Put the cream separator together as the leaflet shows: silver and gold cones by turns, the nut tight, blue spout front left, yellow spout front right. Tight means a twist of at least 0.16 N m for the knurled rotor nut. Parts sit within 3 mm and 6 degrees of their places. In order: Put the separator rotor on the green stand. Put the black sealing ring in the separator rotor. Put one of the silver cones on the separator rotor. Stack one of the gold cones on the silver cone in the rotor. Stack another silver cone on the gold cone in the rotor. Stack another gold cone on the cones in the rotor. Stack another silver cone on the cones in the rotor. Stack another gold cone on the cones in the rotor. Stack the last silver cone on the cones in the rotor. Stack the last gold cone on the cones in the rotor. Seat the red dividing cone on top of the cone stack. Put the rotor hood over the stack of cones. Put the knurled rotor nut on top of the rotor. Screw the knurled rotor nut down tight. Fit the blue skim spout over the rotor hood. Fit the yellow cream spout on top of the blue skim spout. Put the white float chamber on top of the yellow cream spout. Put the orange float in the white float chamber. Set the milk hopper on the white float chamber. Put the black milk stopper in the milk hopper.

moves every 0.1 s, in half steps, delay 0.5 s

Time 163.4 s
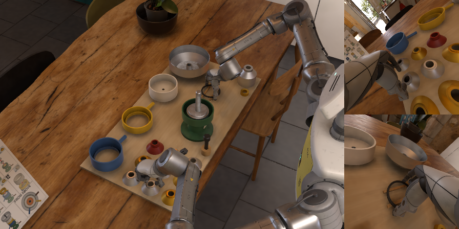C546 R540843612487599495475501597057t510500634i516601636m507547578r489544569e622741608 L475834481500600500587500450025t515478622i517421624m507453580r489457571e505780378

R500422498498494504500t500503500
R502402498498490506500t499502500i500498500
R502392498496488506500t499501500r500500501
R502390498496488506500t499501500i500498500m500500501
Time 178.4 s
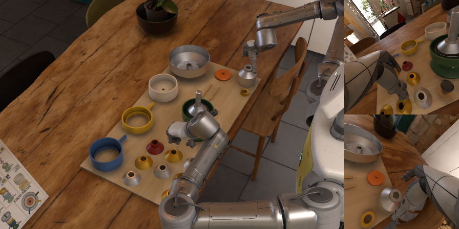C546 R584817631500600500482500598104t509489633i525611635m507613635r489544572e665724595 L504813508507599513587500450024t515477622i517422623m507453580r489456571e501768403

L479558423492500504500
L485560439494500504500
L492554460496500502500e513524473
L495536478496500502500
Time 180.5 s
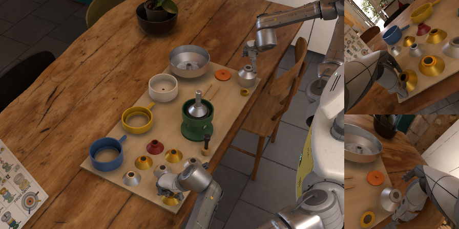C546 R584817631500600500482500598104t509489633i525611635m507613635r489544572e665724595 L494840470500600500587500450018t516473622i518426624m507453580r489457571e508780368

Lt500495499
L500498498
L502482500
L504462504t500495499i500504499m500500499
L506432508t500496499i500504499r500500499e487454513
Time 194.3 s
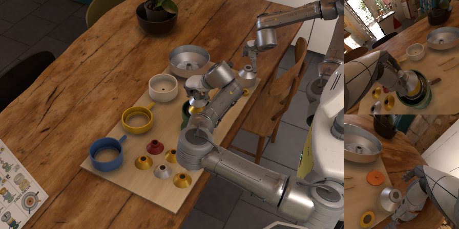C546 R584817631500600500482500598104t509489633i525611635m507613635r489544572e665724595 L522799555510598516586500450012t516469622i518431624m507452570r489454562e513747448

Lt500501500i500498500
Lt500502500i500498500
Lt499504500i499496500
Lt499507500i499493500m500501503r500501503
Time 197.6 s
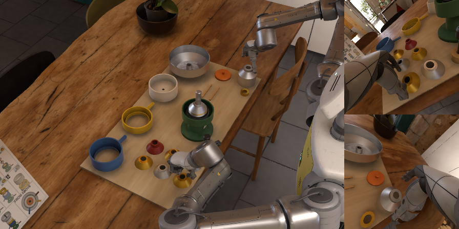C546 R584818631500600500482500598104t509489633i525611635m507613635r489544572e665725595 L505834489500600500587500450024t515477622i517421624m507453580r489456572e501766392

L502506498
L502502498t501495500i501505500
L500500498t501495500i499500500
Lt500499500i500501500
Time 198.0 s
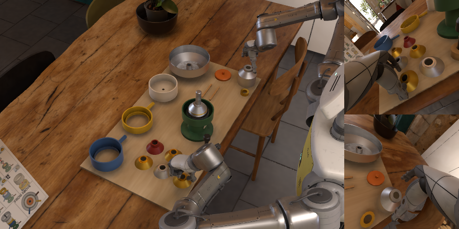C546 R584817631500600500482500598104t509489633i525611635m507613635r489544572e665725595 L505839489500600500586500450024t515477622i517421624m507453580r489456572e501770392

Lt500495499i501505498m500500499r500500498
Lt500496499i501506498m500500497r500500497
Li501507498m500500496r500500497
Lt500495499i501506499r500500497
Lm500500497r500500497
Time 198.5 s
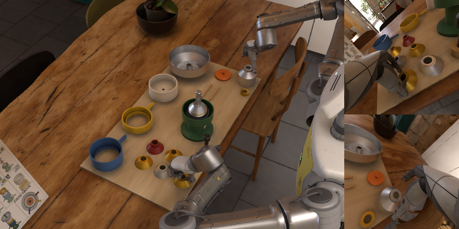C546 R584817631500600500482500598104t509489633i525611635m507613635r489544572e665725595 L505840489500600500586500450017t516472622i517425624m507453580r489456572e501771392

L502498498t500495499i500504499r500499498
L502484498t500495499
L502466500t500496499m500500499
L504438506t500495499i501504499r500500499
L506414510t500495499m500499498r500499498e495438514
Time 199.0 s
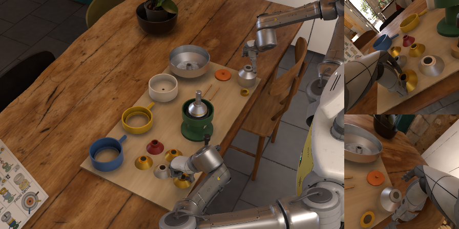C546 R584818631500600500482500598104t509489633i525611635m507613635r489544572e665725595 L505840489500600500587500450013t516470622i518429623m507453576r489456568e501771392

Re496502502 L506398510t500496499m500499497r500499497e495422514
L505394512t500496499e499420514
L507394514t500496499e501424512
L505388518t500495499i500506498m500500498r500500499e505420516
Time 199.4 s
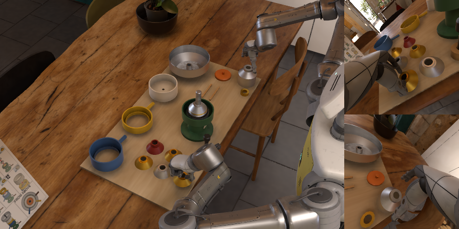C546 R584818631500600500482500598104t509489633i525611635m507613635r489544572e665725595 L505837490500600500586500450012t516469622i518430623m507453574r489455566e501769392

L509396528t500496499i500504499r500500498e509426530
L514404541t500497499e510436544
L519414559e511444561
L523426571502500500500t500496499i501505499m500500501r500500501e515452575
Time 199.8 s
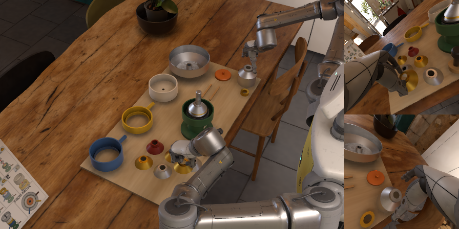C546 R585818631500600500483500598104t509489633i525611635m507613635r489544572e665725595 L506818492500600500587500450012t517469622i518430623m507452571r489454563e500754394

L524444583504500498500e516468583
L526458589506500498500e518480587
L528470593506500498500t500495499i501505498
L530480595506500498500t500494498i501506497m500500499
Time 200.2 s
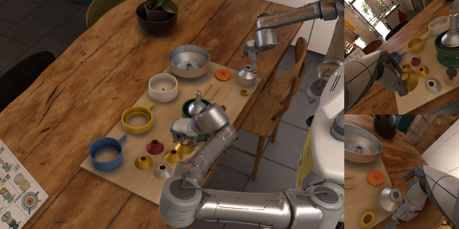C546 R584817631500600500482500598104t509489633i525611635m507613635r489544572e665725595 L507796499500600500587500450012t516469622i518430623m507452569r489454561e502739400

L530490599506500498500t500493498i501507497r500499499
L530496599506500498500t500492498i501508497m500500498
L528498597506500498500t501491497i502509496r499499498e538508590
L526500589t501490497i502510496e540506582
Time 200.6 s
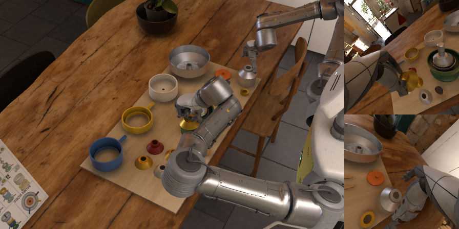C546 R584818631500600500482500598104t509489633i525611635m507613635r489544572e665724595 L512783517501600502587500450012t516469622i518430624m507452570r489454562e505730417

L521500567506500500500t501490497r500500499e533508564
L514500543t501490497e522508541
L507498520t501490497
Lt500491498i501509497
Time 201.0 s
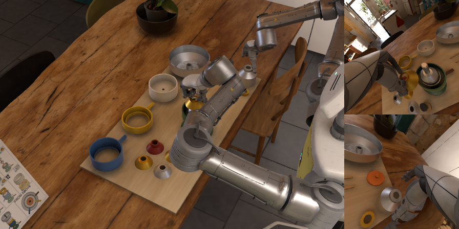C546 R584818631500600500482500598104t509489633i525611635m507613635r489544572e665724595 L518781538504600504587499450012t516469622i518430624m507452569r489453561e510731437

L500498498t500494499i500506498
Lt500496499i500505498r500501501
Li501505498m500500501
Lm500500502r500501502
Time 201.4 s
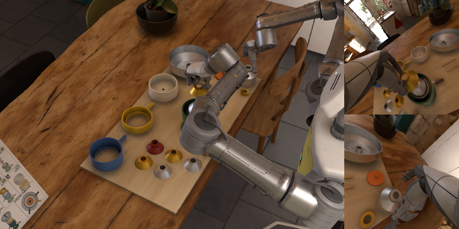C546 R585818631500600500482500598104t509489633i525611635m507613635r489544572e665724595 L522781554505600506587499450012t516469622i518430624m507452568r489453560e517731450

L502502496
L500520496
L498540494
L498542496
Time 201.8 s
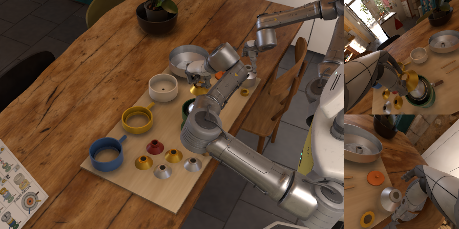C546 R584817631500600500482500598104t509489633i525611635m507613635r489544572e665724595 L522781555504600507587500450012t516469623i518430624m507452568r489454561e517731451

L500534496502498500500
L502528496504500498500
L502534496508500496500
L498550494516500491500
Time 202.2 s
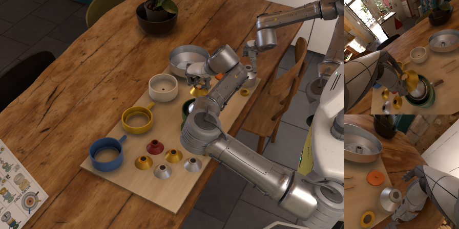C546 R584817631500600500482500598104t509489633i525611635m507613635r489544572e665724595 L522784555504600507587500450012t516469623i518430624m507452570r489454562e517733451

L496562492523500487500e471566467
L498556494517500489500t501495499i501505498
L502540496t500496499i500503498
L502520498t500499500i500501500
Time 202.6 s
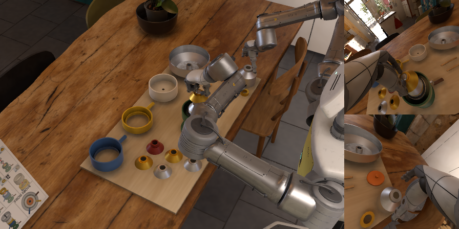C546 R584817631500600500482500598104t509489633i525611635m507613635r489544572e665724595 L522792555505599509587500450012t516469622i518431624m507452570r489454562e516738451

L502506498t500501500i500499500
L502500498
Lt500502500i500498500
Li500498500
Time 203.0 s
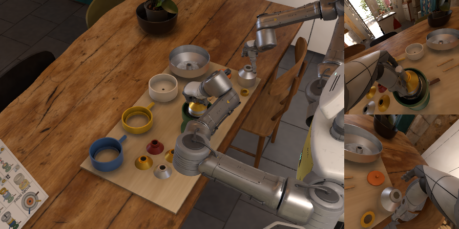C546 R584817631500600500482500598104t509489633i525611635m507613635r489544572e665725595 L521804555512597521587500450012t516469623i518431623m507452570r489454562e511749445

Lt499504500i499496500
Lt499507500i499493500m500501503r500501503
Lt499508499m500501506r500501505
Lt499504500m500500507r500501506
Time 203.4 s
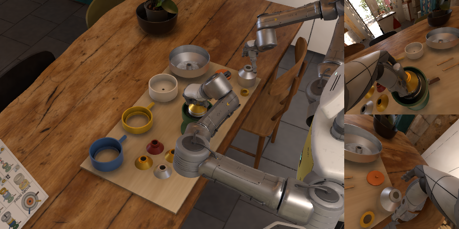C546 R584817631500600500482500598104t509489633i525611635m507613635r489544572e665725595 L521805555512597521587500450013t516470623i518430623m507452570r489454562e511752445

Lt500501500i500498500m500500506r500501505
L496490490t500499500i500499500m500500504r500501504
L489482477
L474482453t500499500
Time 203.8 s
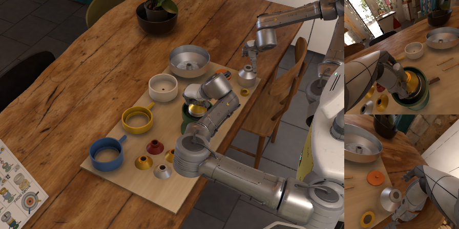C546 R584818631500600500482500598104t509489633i525611635m507613635r489544572e665725595 L521806555512597521587500450021t515475622i517424623m507453572r489455564e511752445

L459488428e469492431
L450502416498500502500e469492423
L448516416494500504500m500500501
L446528417490500506500
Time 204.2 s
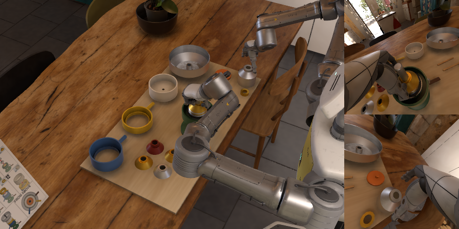C546 R584818631500600500482500598104t509489633i525611635m507613635r489544572e665725595 L521805554512597521587500450024t515478622i517422623m507453579r489457570e510751444

L446534419488500505500
L445538421488500507500e487506441
L445540421488500507500e489504441
L447542424488500507500e492506448
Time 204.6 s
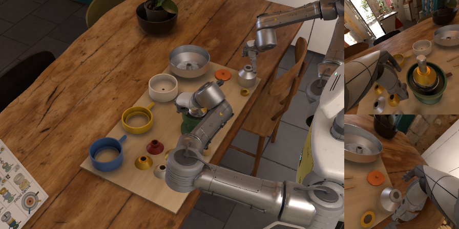C546 R584817631500600500482500598104t509489633i525611635m507613635r489544572e665725595 L512804539511597520587501450024t515477622i517422623m507453580r489457571e505750431

L451552426486500507500
L455560432488500507500
L459568440490500506500
L470566453
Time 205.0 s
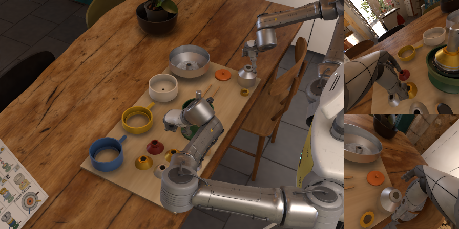C546 R584817631500600500482500598104t509489633i525611635m507613635r489544572e665725595 L500812522506599512587501450024t515477622i517422623m507453580r489457571e501751416

L481556467496500502500
L491534484e500514500
L496514494e500504506
L500500498500500502500
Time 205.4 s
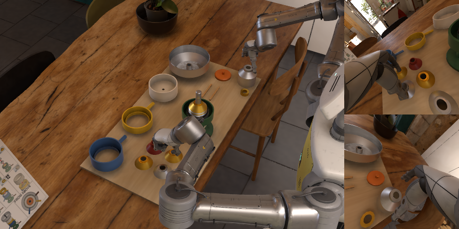C546 R584817631500600500482500598104t509489633i525611635m507613635r489544572e665725595 L490824506501600503587500450024t515477622i517422623m507453580r489457571e500755405

hold
hold
hold
L500510498
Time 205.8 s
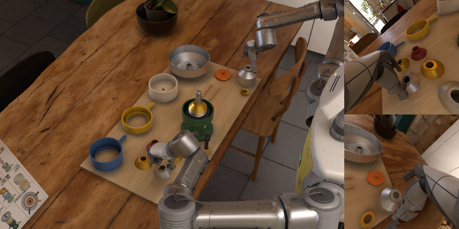C546 R584817631500600500482500598104t509489633i525611635m507613635r489544572e665725595 L486834500500600500587500450024t515477622i517422623m507453580r489457571e500761400

L500522498
L500526498
L500522498t500498500i500502500
L500514498t501495500i501505500
L502508498
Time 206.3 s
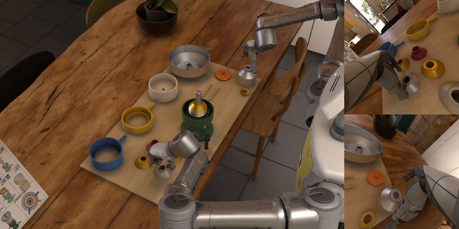C546 R584817631500600500482500598104t509489633i525611635m507613635r489544572e665725595 L486834500500600500587500450024t515477622i517422623m507453580r489457571e500761400

Lt501495500i501505500
Lt501495500i500505500
Li500502500
Lt500499499
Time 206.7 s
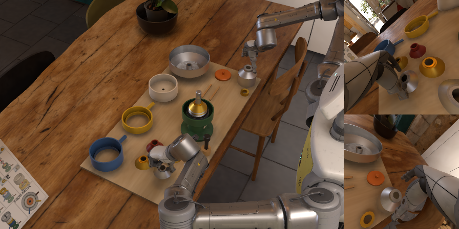C546 R584818631500600500482500598104t509489633i525611635m507613635r489544572e665725595 L485839501500600500587500450023t515477622i517422623m507453580r489457571e500765401

Lt500496499i500505498m500500498r500500498
Lt500496499m500500496r500500497
Lt500495499i501505498r500500497
Lt500495499m500500497r500499497
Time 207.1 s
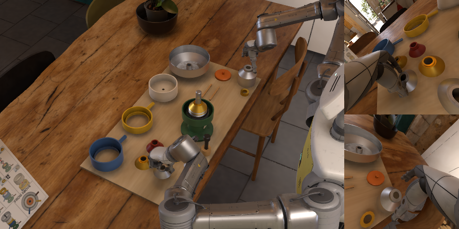C546 R584817631500600500482500598104t509489633i525611635m507613635r489544572e665725595 L486840501500600500587500450015t516471622i518428624m507453580r489457571e500766401

L500498498t500495499m500500497
L502486498i500503500r500499498
L502468500t500496499
L504438504t500496499i501505499m500500499e498454508
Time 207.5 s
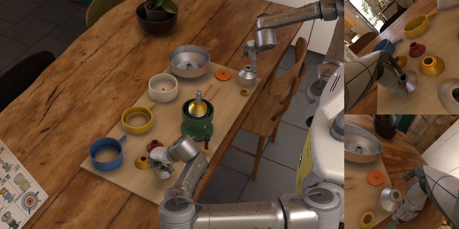C546 R584817631500600500482500598104t509489633i525611635m507613635r489544572e665725595 L486840501500600500587500450013t516470622i518429623m507453578r489457569e500766401

Re496496504 L508412506t500495499i501506498m500500498r500500499e498436508
L510400508t500494499i501507498r500500498e500430506
L510398510t500492498i501508497m500499498r500499498e503434512
L509394512t501491498i502509497m500499498r500499498e506430510
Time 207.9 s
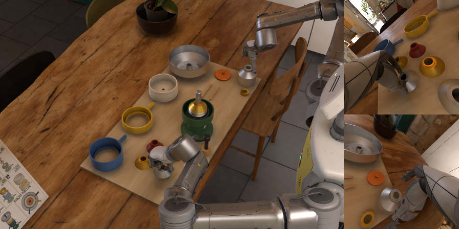C546 R584818631500600500482500598104t509489633i525611635m507613635r489544572e665725595 L486838501500600500587500450012t517469622i518429623m507453574r489455566e500766401

L511394513t501490497i502510496m500499497r500499498e509428514
L519396521
L527404531t501490497m500500498r500499498
L534414548500500498500
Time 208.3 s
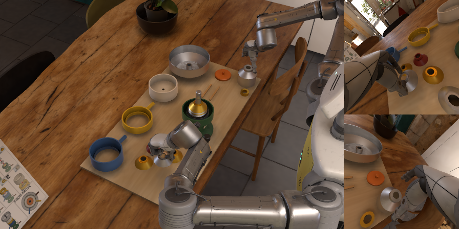C546 R584817631500600500482500598104t509489633i525611635m507613635r489544572e665724595 L487820503500600501587501450012t516469622i518430624m507453572r489455564e500754401

L541426558
L549442568502500498500e521462573
L555454575504500498500e523472577
L559468577506500498500e524484581
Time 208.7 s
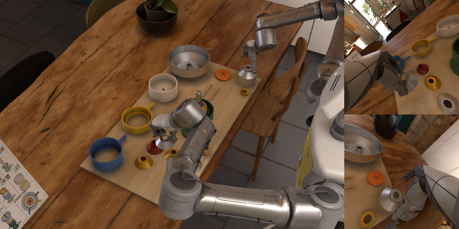C546 R584817631500600500482500598104t509489633i525611635m507613635r489544572e665725595 L490799507500600501587500450012t516469622i518430624m507452569r489454562e502739403

L559480579506500498500
L558488581506500498500
L560494583506500498500
L560496581504500498500
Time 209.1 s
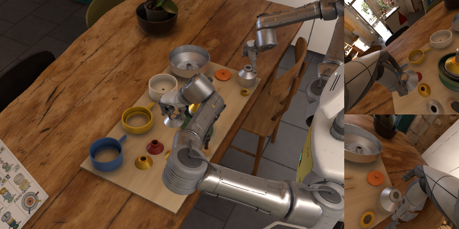C546 R584818631500600500482500598104t509489633i525611635m507613635r489544572e665725595 L499785521501600501587499450012t516469622i518430624m507452568r489453561e505729416

L555498575504500498500e540502580
L544498556
L528498535504500500500
L513498515
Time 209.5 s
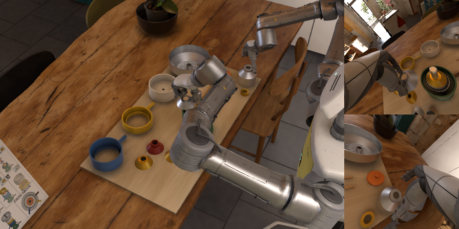C546 R584817631500600500482500598104t509489633i525611635m507613635r489544572e665725595 L511781539503600505587500450012t516469622i518430624m507452568r489453561e510727433

L504498502
L502498498
L502498498502500500500
hold
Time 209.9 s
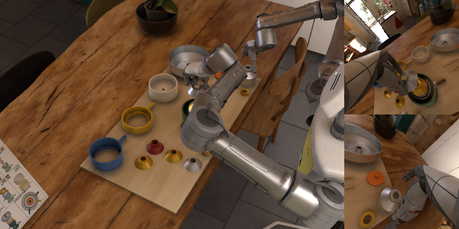C546 R584818632500600500482500598104t509489633i525611635m507613635r489544572e665725595 L521781554504600506587499450012t516469622i518430624m507452568r489453561e518727449

hold
L502520494
L502542494500502500500
L500544494
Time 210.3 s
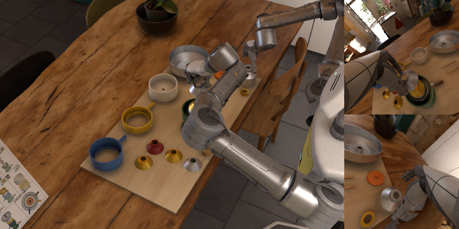C546 R584817631500600500482500598104t509489633i525611635m507613635r489544572e665725595 L521781555504600507587500451012t516469622i518430624m507452568r489453561e519728451

L500532496
L502526496502500498500
L502530496506500496500e492520496
L498544494516500491500
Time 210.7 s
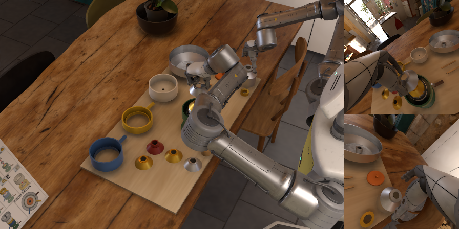C546 R585817631500600500482500598104t509489633i525611635m507613635r489544572e665725595 L522784555504600508587500450012t516469622i518430624m507452568r489453561e518729451

L496554492523500487500
L498552492517500489500
L500536496508500494500t501492498i501508497m500500499
L504518500t500498499i500502499m500500499
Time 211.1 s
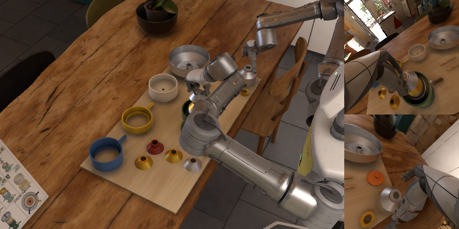C546 R584817631500600500482500598104t509489633i525611635m507613635r489544572e665725595 L522792555505599508586500450012t516469622i518430624m507452568r489453561e517734451

L504508500t500501500i500499500m500500501
Li500498500m500500501
Lt500502500
Li500498500
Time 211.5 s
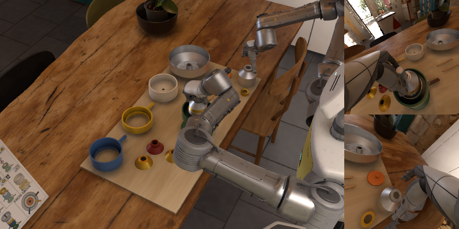C546 R584817631500600500482500598104t509489633i525611635m507613635r489544572e665725595 L521802555512597520586499450011t517468622i518431623m507452568r489453561e512744445

Lt499504500i499496500
Lt499507500i499492500m500501503r500501503
Lm500501506r500501505
Li499497500m500501508r500501506
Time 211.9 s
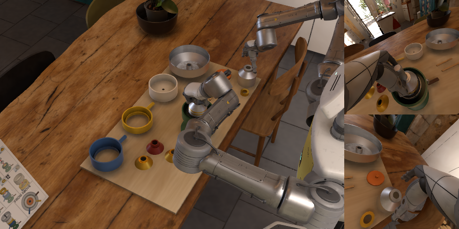C546 R584817631500600500482500598104t509489633i525611635m507613635r489544572e665725595 L522804555512597521586500450013t516469622i518430623m507452569r489453561e511747445

L495490488t500501500m500500507r500501506
L487482475m500500505r500502505
L472480453
L453488428r500501502e471490433
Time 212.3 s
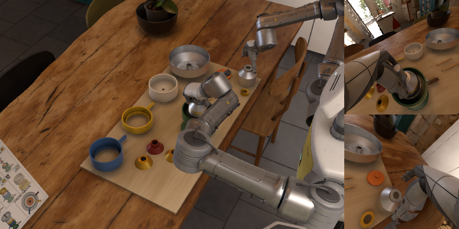C546 R584818631500600500482500598104t509489633i525611635m507613635r489544572e665725595 L522804555513597521586500450021t515475622i517423623m507452571r489454562e511747445

L436504419498500502500i500499500e469494423
L423520426494500504500e477502435
L417532436490500506500m500500501
L414536444488500505500
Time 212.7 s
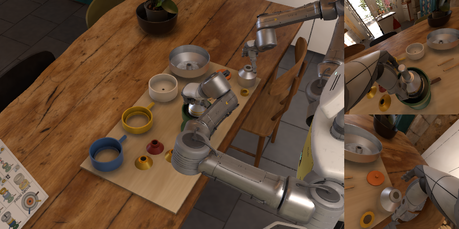C546 R584818631500600500482500598104t509489633i525611635m507613635r489544572e665725595 L520802552512597521586500450023t515477622i517422623m507453579r489456570e510746443

L414540446488500507500
L414538446490500508500
L414542446490500508500e493514474
L414548446488498507500e495516480
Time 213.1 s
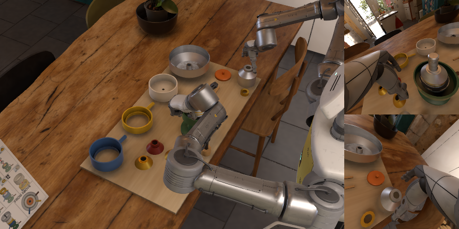C546 R584817631500600500482500598104t509489633i525611635m507613635r489544572e665725595 L505804536510598518586500450024t515477622i517421623m507453580r489457571e504745427

L424558453490500508500e495526482
L432570457492500506500e496538490
L447568466494500506500
L465560474496500504500
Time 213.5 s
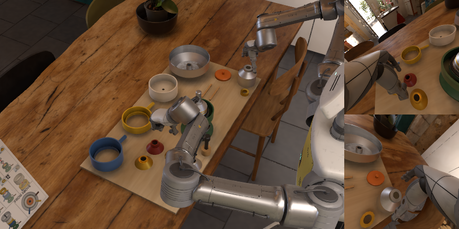C546 R584817631500600500482500598104t509489633i525611635m507613635r489544572e665725595 L486813524506599510586500450024t515477622i517421623m507453580r489457571e502748418

L483538485498500504500
L494518492
hold
L500498498
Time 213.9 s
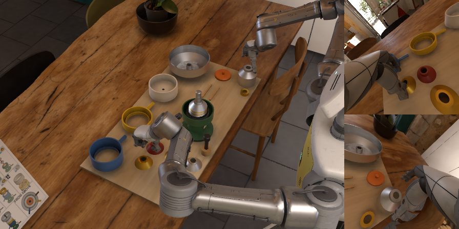C546 R584818631500600500482500598104t509489633i525611635m507613635r489544572e665724595 L470827514502600502586499450024t515477622i517421623m507453580r489457571e501753413

hold
hold
L502500498
L502510498500498500500
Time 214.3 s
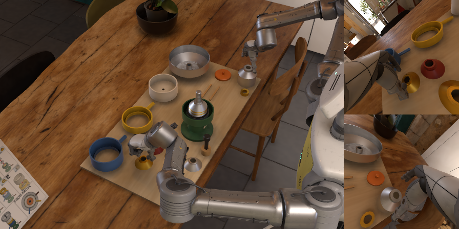C546 R584817631500600500482500598104t509489633i525611635m507613635r489544572e665724595 L467834511500600500586500450024t515477622i517421623m507453580r489457571e501759412

L500520500
L500524500
L502522498t500498500i500501500
L502514496t501495500i501505500
L502506498
Lt501495500i501505500
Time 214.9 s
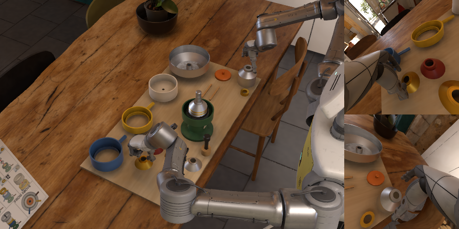C546 R584817631500600500482500598104t509489633i525611635m507613635r489544572e665724595 L466836511500600500587500450024t515477622i517421623m507453580r489457571e501760412

Lt501496500i500504500
Lt501496500i500504500
Lt500499500i500501500
L500500496t500496499i501505498m500500498r500500498
